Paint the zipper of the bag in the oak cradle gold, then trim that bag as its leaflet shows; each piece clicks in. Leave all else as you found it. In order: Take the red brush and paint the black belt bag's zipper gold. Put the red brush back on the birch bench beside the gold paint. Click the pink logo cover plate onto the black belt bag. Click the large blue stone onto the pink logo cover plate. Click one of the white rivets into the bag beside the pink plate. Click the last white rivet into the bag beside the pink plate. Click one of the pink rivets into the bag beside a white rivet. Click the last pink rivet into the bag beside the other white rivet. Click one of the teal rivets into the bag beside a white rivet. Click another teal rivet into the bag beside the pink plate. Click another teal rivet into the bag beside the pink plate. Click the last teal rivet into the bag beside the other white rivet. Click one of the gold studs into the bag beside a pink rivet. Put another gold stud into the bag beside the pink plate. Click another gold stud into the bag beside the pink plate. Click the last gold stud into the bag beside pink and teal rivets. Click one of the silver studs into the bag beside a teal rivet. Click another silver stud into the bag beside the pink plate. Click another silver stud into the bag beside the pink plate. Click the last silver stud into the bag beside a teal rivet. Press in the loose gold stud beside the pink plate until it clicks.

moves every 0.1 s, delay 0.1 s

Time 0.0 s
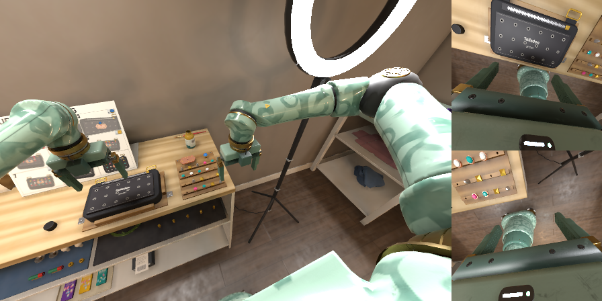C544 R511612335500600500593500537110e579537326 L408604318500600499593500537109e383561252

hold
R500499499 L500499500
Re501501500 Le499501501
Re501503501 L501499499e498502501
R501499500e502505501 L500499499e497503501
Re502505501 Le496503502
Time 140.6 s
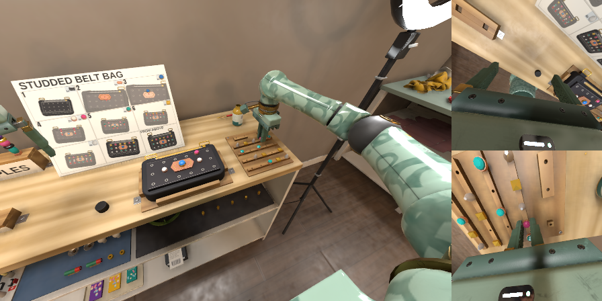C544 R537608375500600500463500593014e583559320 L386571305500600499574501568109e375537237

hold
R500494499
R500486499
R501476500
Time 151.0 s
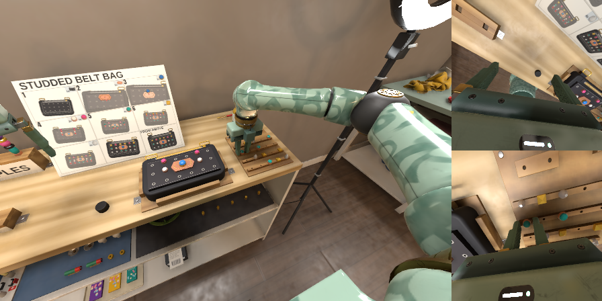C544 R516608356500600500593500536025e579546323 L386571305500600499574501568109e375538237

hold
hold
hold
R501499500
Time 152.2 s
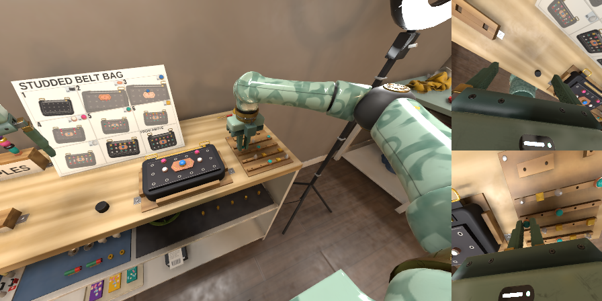C544 R516599356500600500593500536014e580542323 L386571305500600499574501568109e375538237

R484460489500500499500
R472470482
R461483477
R457494474
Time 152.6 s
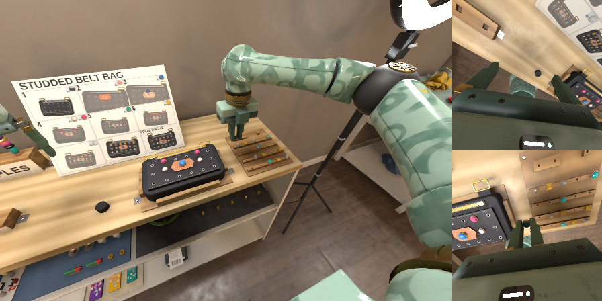C544 R504586349501600500593499536014e571533325 L386571305500600499574501568109e375538237

R458499475
R467504479
R477508485
R489509492
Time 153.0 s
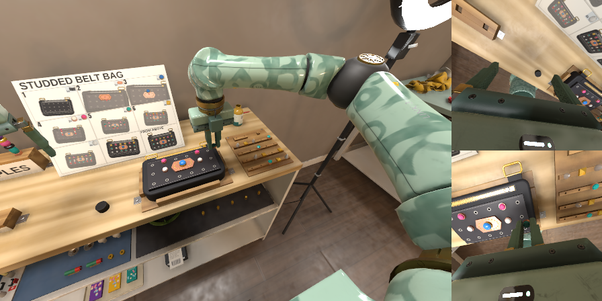C544 R490587341501600500593499536014e561532326 L386571305500600499574501568109e375538237

R497507498
R500505500
R500504500
R500503499
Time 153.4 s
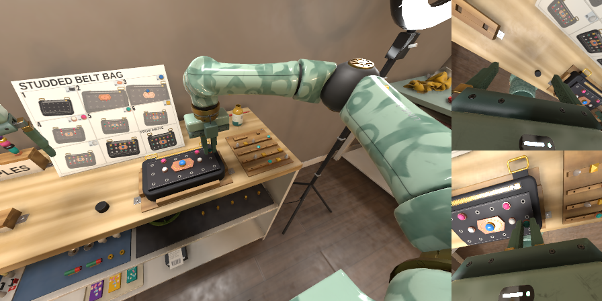C544 R488591340500600500593500536014e558534326 L386571305500600499574501568109e375538237

R501501499
hold
hold
hold
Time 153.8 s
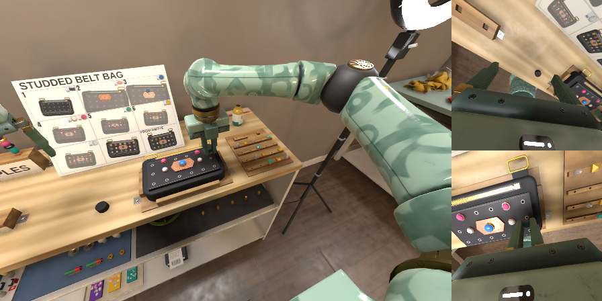C544 R488591340500600500593500536014e559534326 L386571305500600499574501568109e375538237

hold
hold
R500504499
R501509499
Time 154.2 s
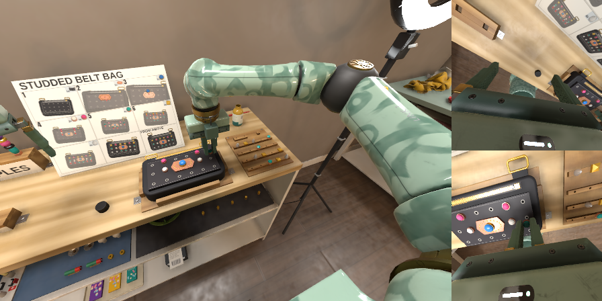C544 R488591340500600500593500536014e559534326 L386571305500600499574501568109e375538237

R501510500
R500508500
R500506499
R500504499
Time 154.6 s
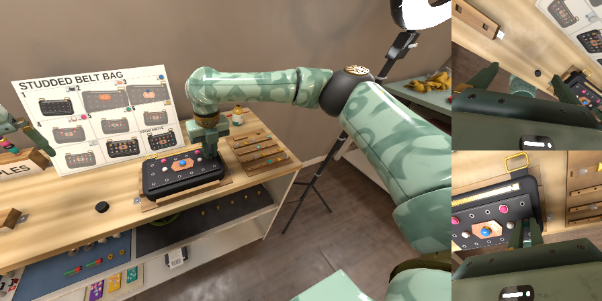C544 R488596340501600500593500536014e558537326 L386571305500600499574501568109e375538237

R500502500
hold
hold
hold
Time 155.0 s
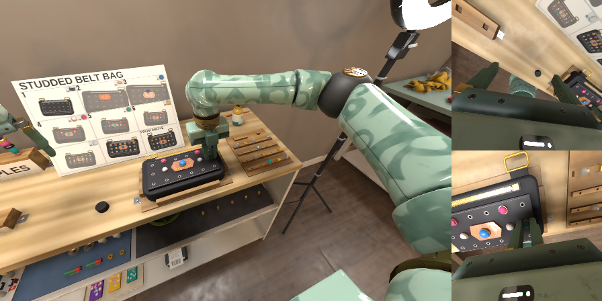C544 R488596340501600500593500536014e558537326 L386571305500600499574501568109e375538237

R501503499e502507500
R501507499e500509501
R500508500
R500508500
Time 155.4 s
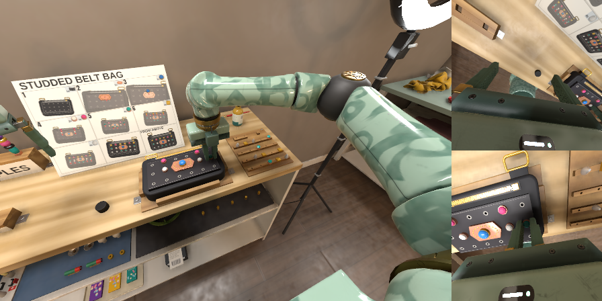C544 R488597340500600500593500536014e559539327 L386571305500600499574501568109e375537238

hold
R500506499
R500501499
R500497499
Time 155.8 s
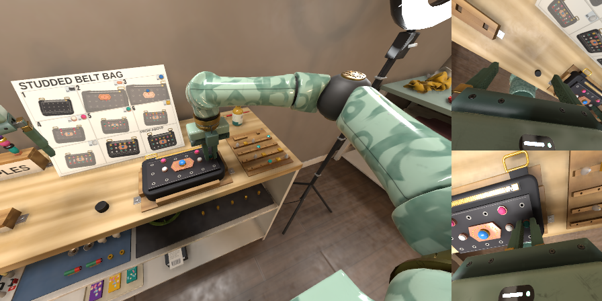C544 R488597340500600500593500536014e559539327 L386571305500600499574501568109e375537237

R500496499
hold
hold
R501498500
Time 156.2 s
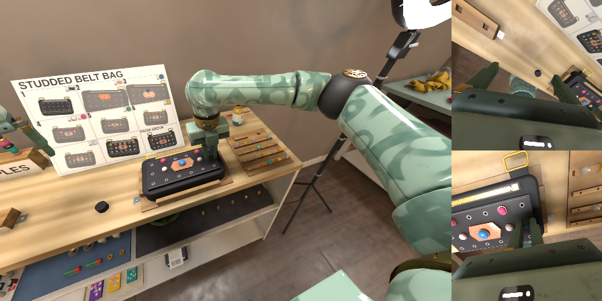C544 R488596339501600500593499536014e559538326 L386570305500600499574501568109e375537237

hold
R501500500
R501501500500500501510
R501501500500500500507
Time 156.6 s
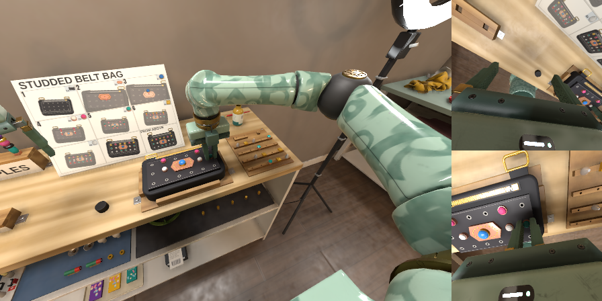C544 R488597340500600500593500536017e559538326 L386571305500600499574501568109e375537237

R500500499
hold
hold
hold
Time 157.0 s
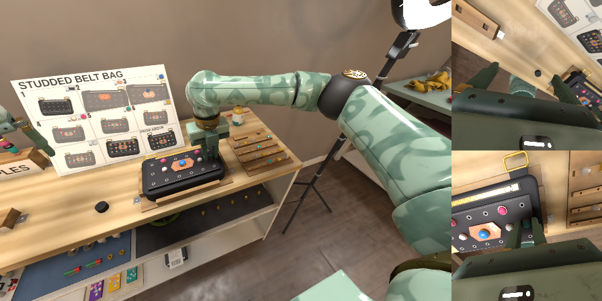C544 R488597340501600500593499536021e559538326 L386571305500600499574501568109e375537237

hold
hold
R504486500
R512475500500500500504
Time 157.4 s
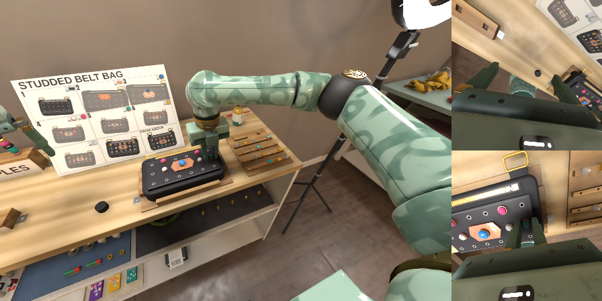C544 R488596339501600500593499536021e559538326 L386571305500600499574501568109e375537237

R530481502
R548493504
R555499504
R557500504500500500500
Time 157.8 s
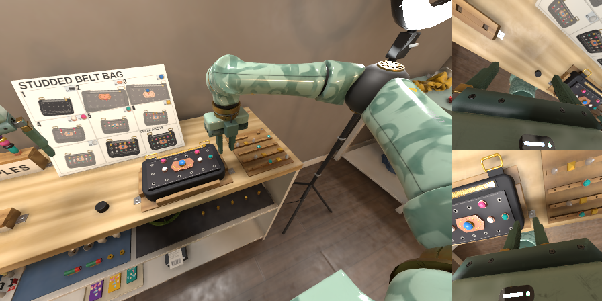C544 R506590341500600500593500536025e576535324 L386571305500600499574501568109e375537237

R557500504
R555502504
R553508504
R548514504
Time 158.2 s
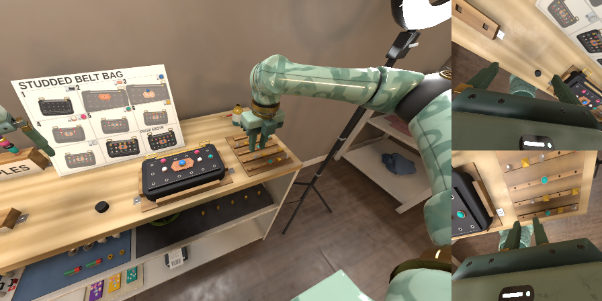C544 R531591343500600500593500536025e597537315 L386571305500600499574501568109e375537237

R532521503
R515525501
R504520500
R501511499
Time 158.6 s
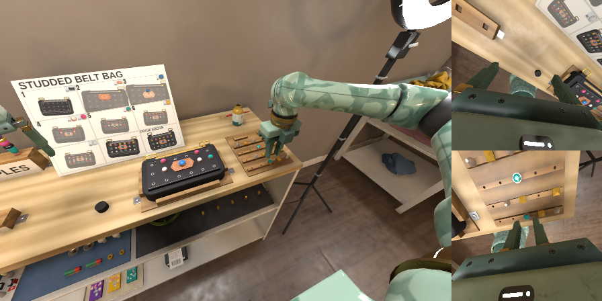C544 R540600344500600500593500536025e603541311 L386571305500600499574501568109e375537237

R500504499
hold
hold
R500506500
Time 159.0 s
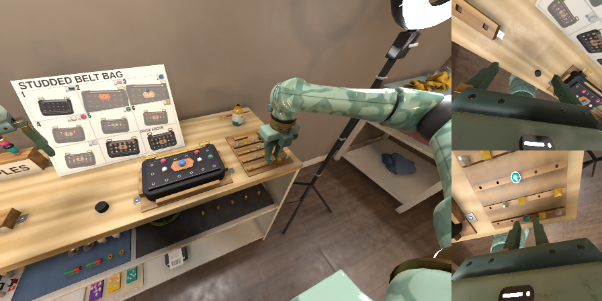C544 R540602344500600500593500536025e604542311 L386571305500600499574501568109e375537237

R500512500
R500513499
R500510500
R500506499
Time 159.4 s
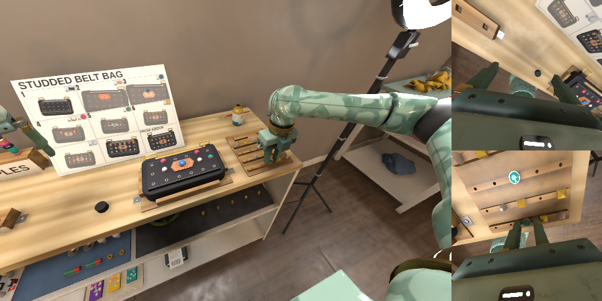C544 R539607344500600500593500536025e603544311 L386571305500600499574501568109e375537237

hold
hold
R501499500500500500482
hold
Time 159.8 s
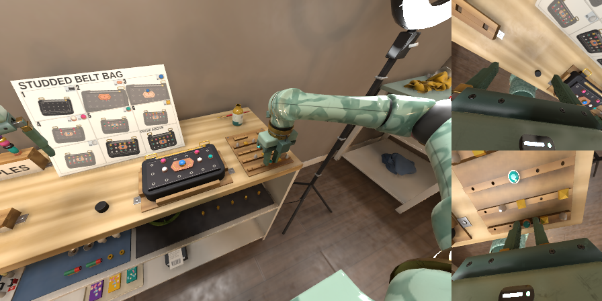C544 R540608344500600500593500536015e603545312 L386571305500600499574501568109e375537237

R500499500
hold
hold
hold
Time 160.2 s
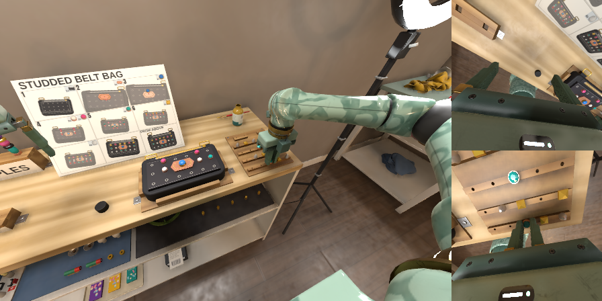C544 R540607344500600500593500536014e603545312 L386571305500600499574501568109e375537237

R500494499
R500487499
R501478500
R499470499
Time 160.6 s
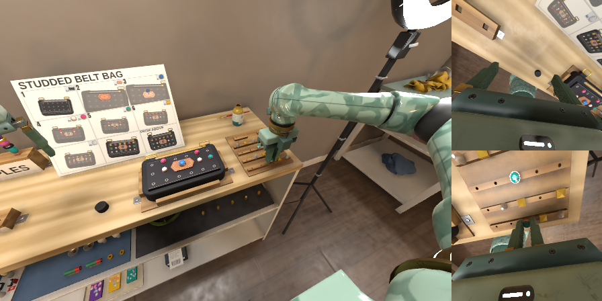C544 R540604344500600500593500536014e603544311 L386571305500600499574501568109e375537237

R491462496
R481460494
R468471490
R457484486
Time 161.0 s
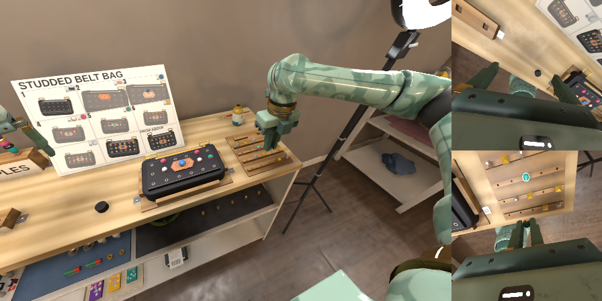C544 R531587341500600500593500536014e598535315 L386571305500600499574501568109e375537237

R452493485
R450498485
R450500484
R450500484
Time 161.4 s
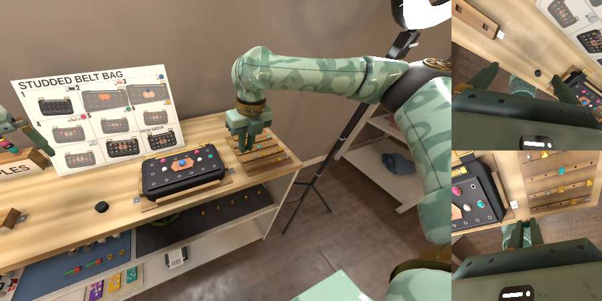C544 R510585335501600500593499536014e580532322 L386571305500600499574501568109e375537237

R450500484
R451500484
R451500485
R453500485
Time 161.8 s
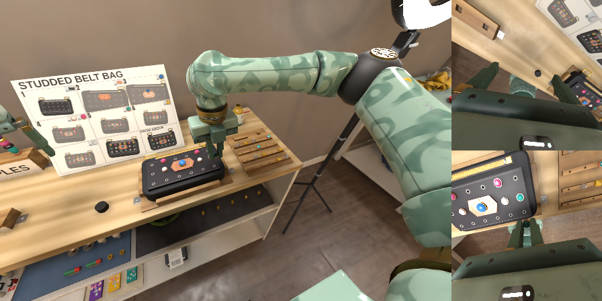C544 R488585328501600500593499536014e559529325 L386571305500600499574501568109e375537237

R461504488e463504499
R473508491e474509499
R487509496
R496508499
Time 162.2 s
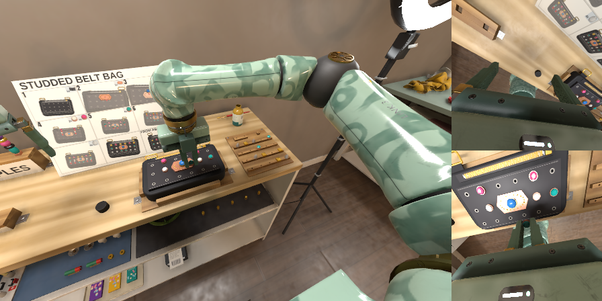C544 R475588325501600500593499536014e548531325 L386571305500600499574501568109e375538237

R500506500
R500505500
hold
hold
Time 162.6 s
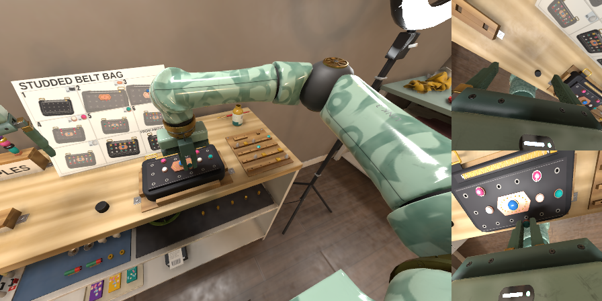C544 R475591325500600500593500536014e547533325 L386571305500600499574501568109e375538237

hold
R501504499
R500509499
R500510499
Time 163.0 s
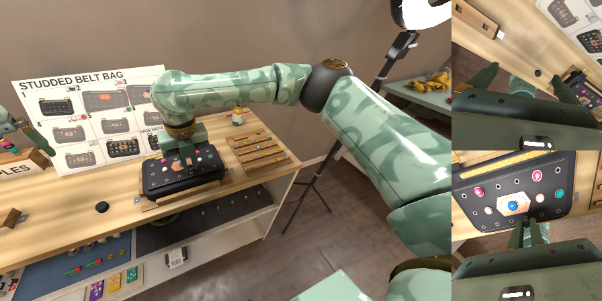C544 R475593325500600500593500536014e546534325 L386571305500600499574501568109e375538237

R500508499
R500506499
R500505500
hold
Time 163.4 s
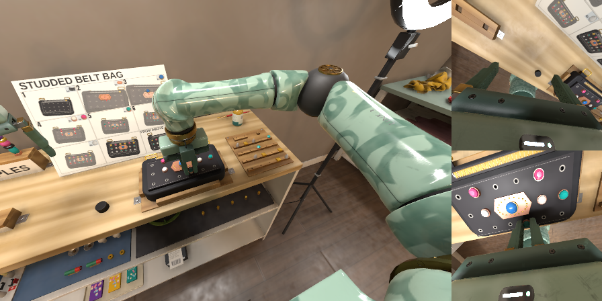C544 R475596325500600500593500536014e546536326 L386571305500600499574501568109e375538237

hold
hold
R501503499
R501507499
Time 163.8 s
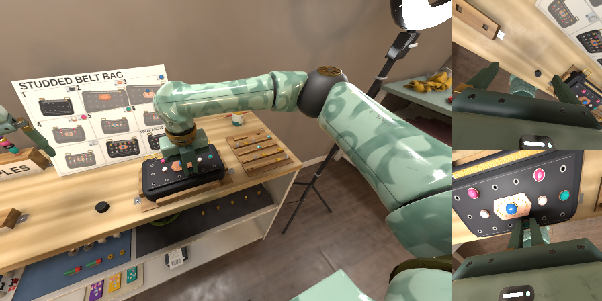C544 R475597325500600500593500536014e546537326 L386571305500600499574501568109e375538237

R500507500
R500508500
hold
R501505499
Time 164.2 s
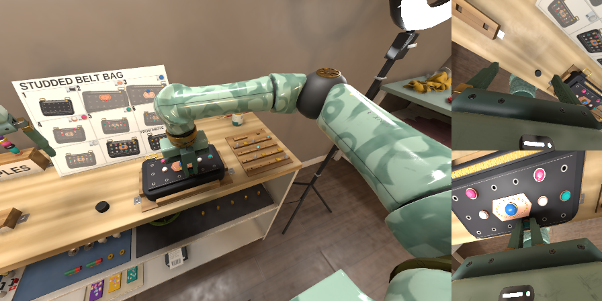C544 R475598325500600501593500536014e546537326 L386571305500600499574501568109e375538238

R501501499
R501496499
R500495499
R500496499
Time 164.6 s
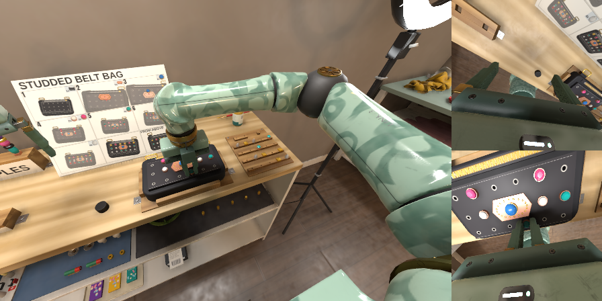C544 R475597324500600500593500536014e546537325 L386571305500600499574501568109e375538237

hold
hold
R500500500
R500501500500500500510
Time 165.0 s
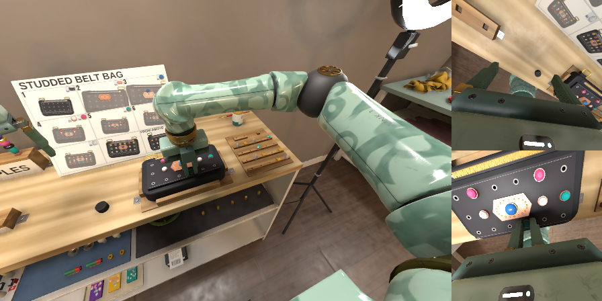C544 R475597324500600500593500536014e546536326 L386571305500600499574501568109e375538237

R500500500500500500507
hold
R501500499
R501500499
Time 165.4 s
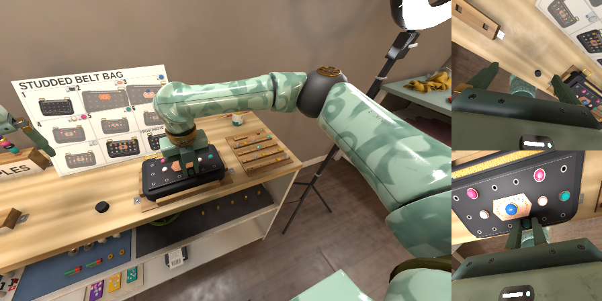C544 R475597325500600500593500536021e546537326 L386571305500600499574501568109e375538237

hold
hold
R502486501
R507475504500500500504
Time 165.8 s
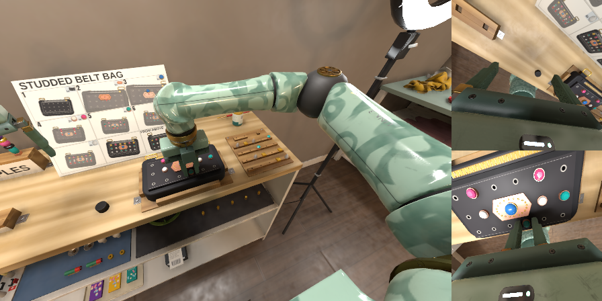C544 R475596325501600500593500536021e546537326 L386571305500600499574501568109e375538237

R522481513
R536493523
R543499528
R543500529
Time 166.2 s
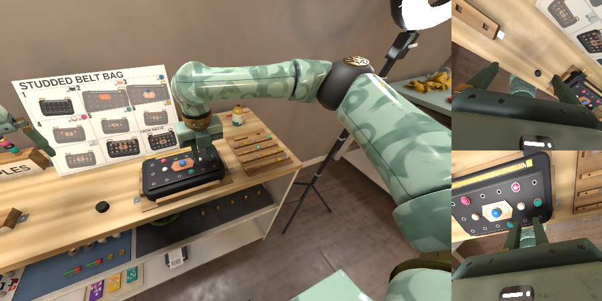C544 R486590332500600500593500536025e555533326 L386571305500600499574501568109e375538237

R542499528e537508497
R543499528
R544501528
R543500528
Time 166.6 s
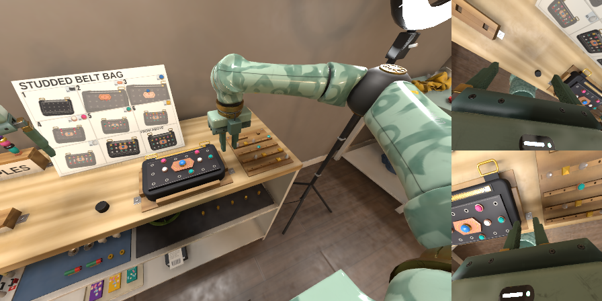C544 R508590346500600500593500536025e576536324 L386571305500600499574501568109e375538237

R543500528
R542501528
R540508526501500500500
R535515523
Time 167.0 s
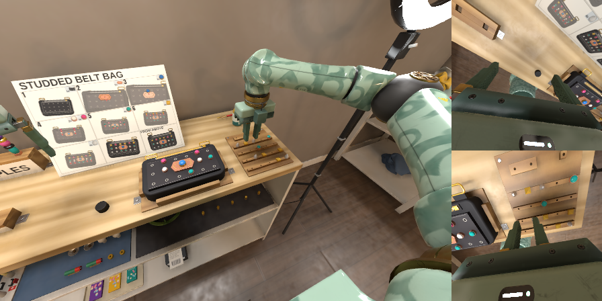C544 R524591357500600500593500536025e585538321 L386571305500600499574501568109e375538237

R523521515
R510523506
R502518501
R500510500
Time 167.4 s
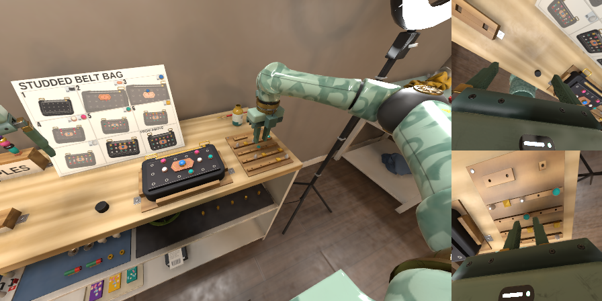C544 R532600362500600500593500536025e590543319 L386571305500600499574501568109e375538237

R500504500
R500501499
hold
hold
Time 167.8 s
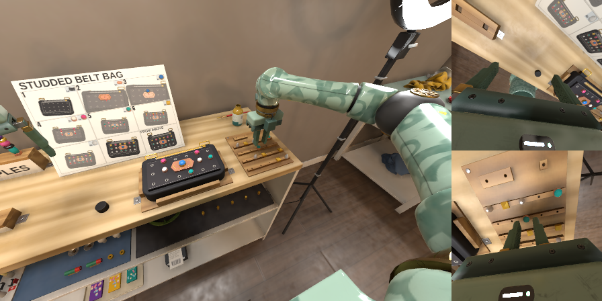C544 R532602363500600500593500536025e590544319 L386571305500600499574501568109e375538237

R500506499
R500512499
R500512499
R500510499
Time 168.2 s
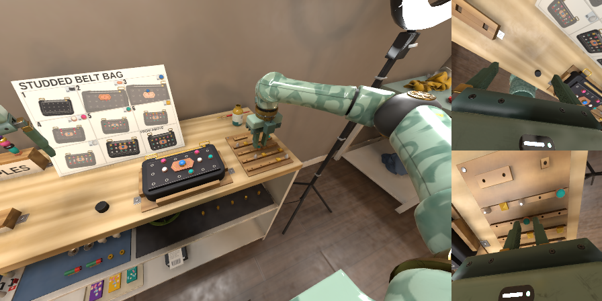C544 R532605362500600500593500536025e590546319 L386571305500600499574501568109e375538237

hold
R500501500
hold
R500500499500500500482
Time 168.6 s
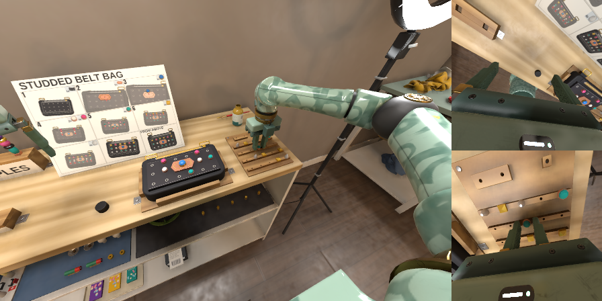C544 R532608362500600500593500536025e590547319 L386571305500600499574501568109e375538237

hold
hold
hold
hold
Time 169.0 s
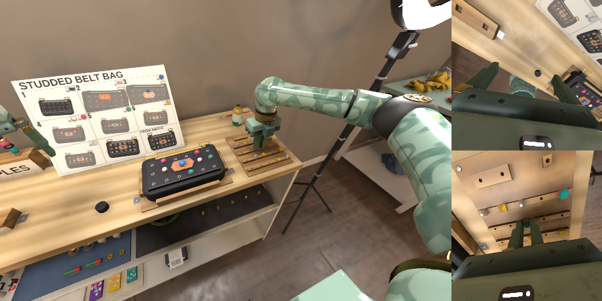C544 R532608362500600500593500536014e590547319 L386571305500600499574501568109e375538237

hold
R500493500
R500486500
R500478499
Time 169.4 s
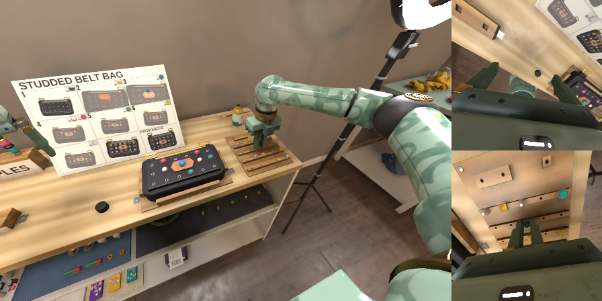C544 R532605362500600500593500536014e590546319 L386571305500600499574501568109e375538237

R499471498
R493463495
R484460489
R472469482
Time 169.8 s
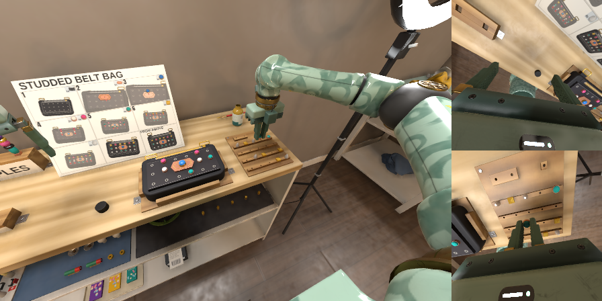C544 R530592361500600501593500536014e589541319 L386571305500600499574501568109e375538237

R463483476
R458494473
R457498473
R457499473
